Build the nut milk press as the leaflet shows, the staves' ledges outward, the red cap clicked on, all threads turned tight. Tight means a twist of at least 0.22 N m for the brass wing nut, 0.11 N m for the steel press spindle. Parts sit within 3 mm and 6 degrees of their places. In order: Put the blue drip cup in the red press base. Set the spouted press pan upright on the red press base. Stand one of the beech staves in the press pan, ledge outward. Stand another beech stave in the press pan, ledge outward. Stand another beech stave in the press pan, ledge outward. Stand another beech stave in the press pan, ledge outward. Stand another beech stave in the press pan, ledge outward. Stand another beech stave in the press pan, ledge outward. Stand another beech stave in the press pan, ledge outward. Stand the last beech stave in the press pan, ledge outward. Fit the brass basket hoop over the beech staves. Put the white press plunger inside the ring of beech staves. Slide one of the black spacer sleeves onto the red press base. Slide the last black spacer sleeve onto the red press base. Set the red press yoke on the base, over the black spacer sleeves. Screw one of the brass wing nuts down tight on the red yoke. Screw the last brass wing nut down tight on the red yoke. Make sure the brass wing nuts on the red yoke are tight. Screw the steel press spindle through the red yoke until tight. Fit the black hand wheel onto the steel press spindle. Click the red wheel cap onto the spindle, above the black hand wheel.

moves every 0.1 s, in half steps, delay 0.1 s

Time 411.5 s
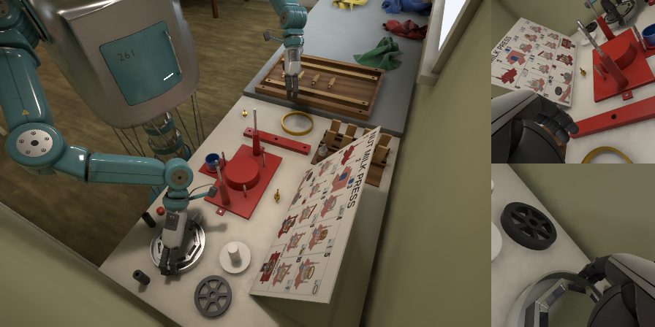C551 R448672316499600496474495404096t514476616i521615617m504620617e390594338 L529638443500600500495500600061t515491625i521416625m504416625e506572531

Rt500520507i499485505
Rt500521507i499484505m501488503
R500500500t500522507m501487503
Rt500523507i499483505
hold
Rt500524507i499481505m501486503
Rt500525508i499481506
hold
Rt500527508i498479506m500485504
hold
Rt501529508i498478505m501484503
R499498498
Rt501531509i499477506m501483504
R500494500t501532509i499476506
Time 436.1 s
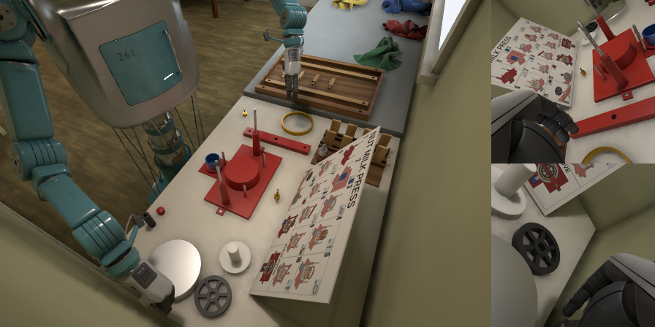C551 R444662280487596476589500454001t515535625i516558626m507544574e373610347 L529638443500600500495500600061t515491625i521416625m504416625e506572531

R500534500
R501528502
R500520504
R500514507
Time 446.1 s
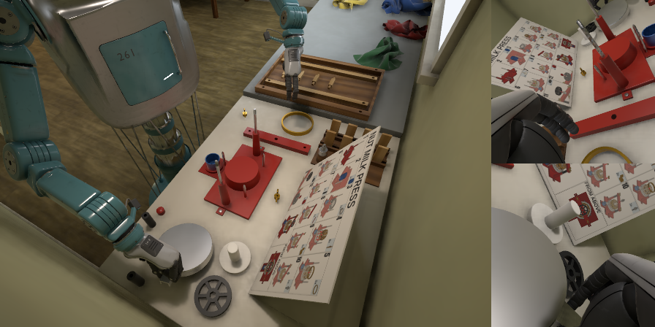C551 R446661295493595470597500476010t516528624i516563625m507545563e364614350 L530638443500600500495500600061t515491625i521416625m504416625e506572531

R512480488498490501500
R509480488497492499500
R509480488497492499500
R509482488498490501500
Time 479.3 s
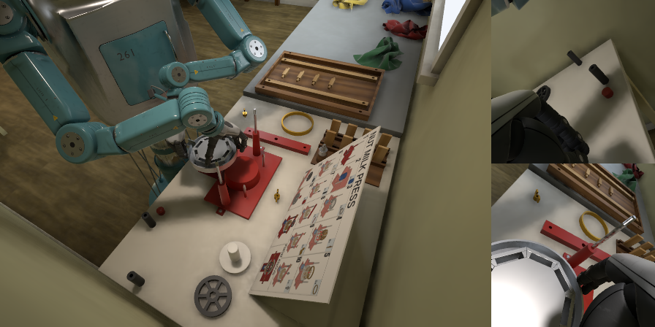C551 R478642374483597485572522566096t515488623i521606624m504606625e402605355 L445646381504600501501499600000t514458624i521449626m505446626e497610454

R545506477503496505500 L571498478502496499500e534474510
R543508478e548460510 L568500477
R539512479500496504500e545454508 L563502480502496499500
R530514479e539458506 L556506484
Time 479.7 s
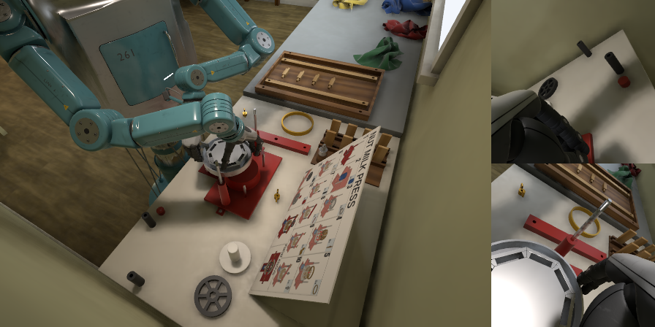C551 R489643371481597487571522567096t515488623i521606624m504606625e413597359 L456646377502600503500497600000t514458624i521449626m505446626e503605456

R521514485500496504500e530462507 L547508485
R512516488e524472509 L539508490
R505516490i504483504e516482507 L531508493
R499514494e507490503 L524508497501498497500
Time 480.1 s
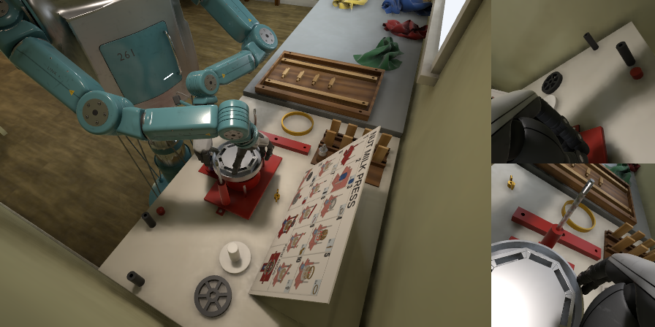C551 R496646368480597488571523567096t515488623i521606624m504606625e420589361 L463648375501600504500496600000t514458624i521449626m505446626e505604457

R492510495e501496497 L519506500
R491506496
hold
hold
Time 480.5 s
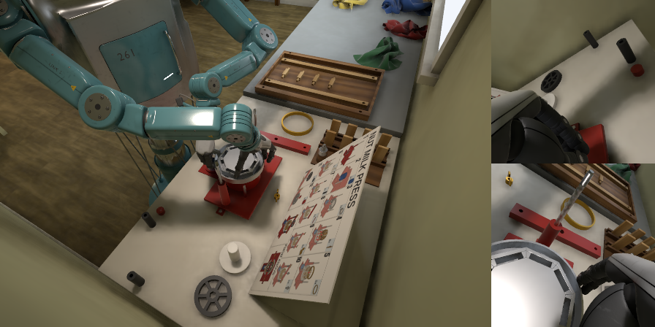C551 R497647368480597488571523567096t515488623i521605624m504606625e421588361 L464650374500600504500496600000t514458624i521449626m505446626e505604458

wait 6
Ri505484504
Li500502499
hold
hold
hold
Ri503483504
hold
hold
Ri503484504
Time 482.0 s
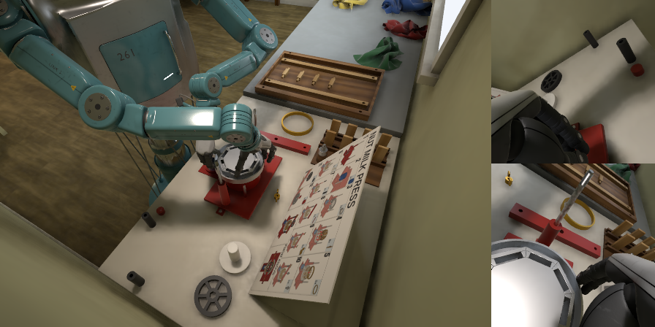C551 R497647368480597488571523567096t515488623i522606624m504606625e421588361 L464650374501600504500496600000t514458623i522448625m505446626e505604458

hold
hold
hold
hold
hold
Ri502484504 Li499503499
hold
hold
Li500503499
hold
hold
hold
Ri504484504
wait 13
Ri505484504
hold
hold
hold
hold
hold
Ri503484504
hold
hold
hold
hold
Lt501497500i499504499
hold
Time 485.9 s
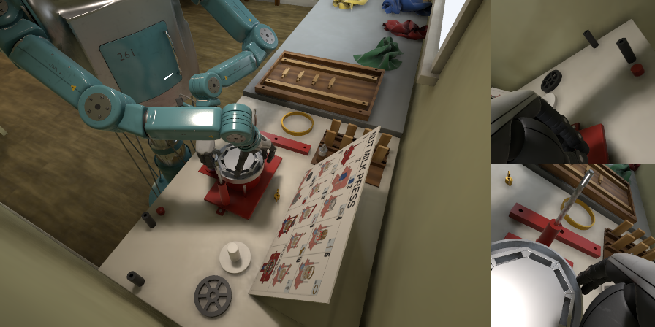C551 R497647368480597488571523567096t515488623i522606624m504606625e421588361 L464650374501600504500496600000t514458623i522448626m505446626e505604458

hold
Lt501497499i500503499
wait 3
Ri503484504
hold
hold
R490506499 L517500501
R492506502 L518502503
R493506504i502484504e500494496 L519502507
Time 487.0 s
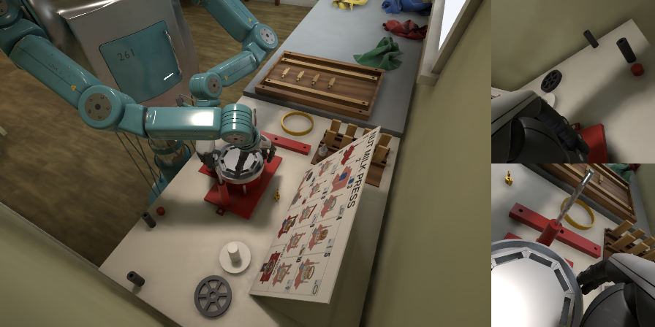C551 R497648368480597488571523567096t515488623i521606624m504606625e421588361 L464650374501600504500496600000t514458624i522449626m505446626e505604458

R493506504e500492493 L519502507499496494500
R493506500498496501500e499494494 L518502506
R492508498e498496497 L517502501
R492510498i504484504e499498498 L517504501
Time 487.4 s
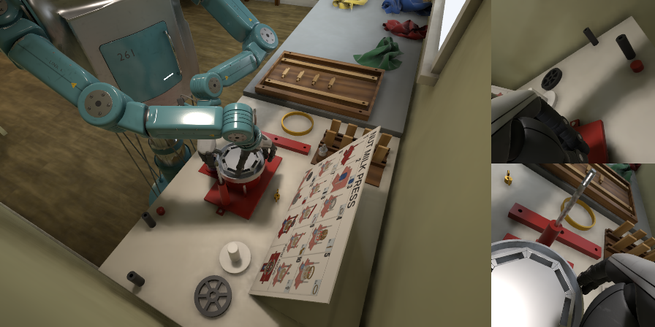C551 R498648369481597487571523566096t515488623i520606624m504606625e422586361 L465651376502600503500497600000t514458624i522449626m505446626e505604459

R489514497e499504498 L514508501
R489516497e499504498 L514510501t501498499
R489516497e502500499 L514510501
R491516496 L516510499
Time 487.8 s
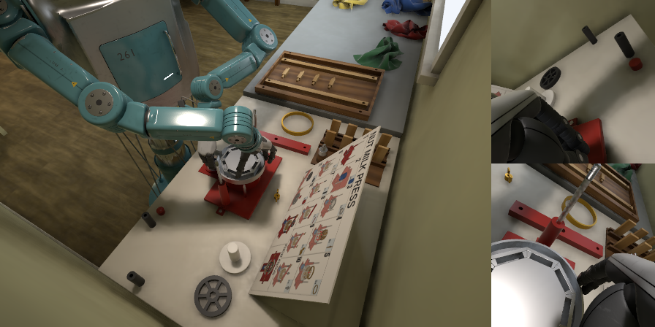C551 R498651369481597487571522566096t515488623i520606624m504606625e422586361 L465653376501600503500497600000t514458624i522449626m505446626e505605460

R492514498 L516510499
R489516497 L516510499
R489516497i505484504 L514510501
R489516497 L516510499
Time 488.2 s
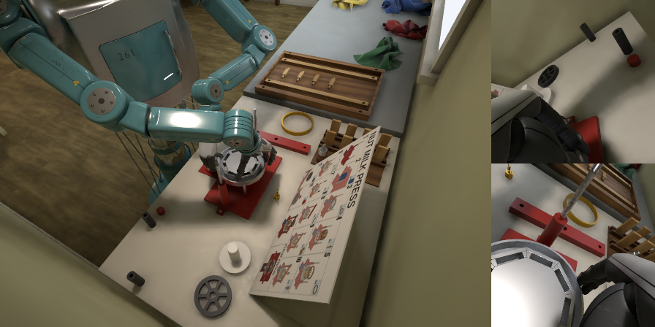C551 R498653369481597487571522566096t515488623i520606624m504606625e422587362 L465656376501600503500497600000t514458624i522449626m505446626e504606460

R491516496 L516510499
R491516496 L517510501
R489516497e503496501 L517510501
R489514497e503494498 L516510499
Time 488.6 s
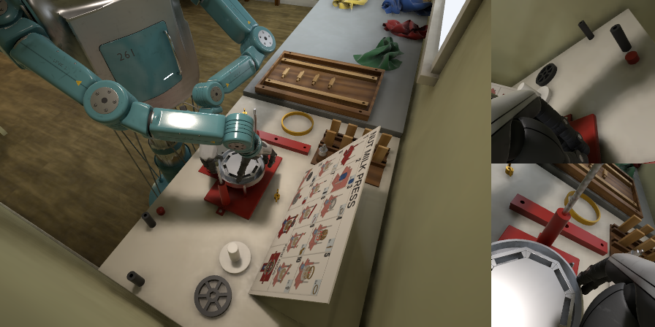C551 R498655369481597488571522566096t515488623i521606624m504606625e423587364 L465658376501600503500497600000t514458624i522449626m505446626e503606460

R490512495
hold
R500500500500500500500 L502500499500500500500
Ri503484504 Lt501497499
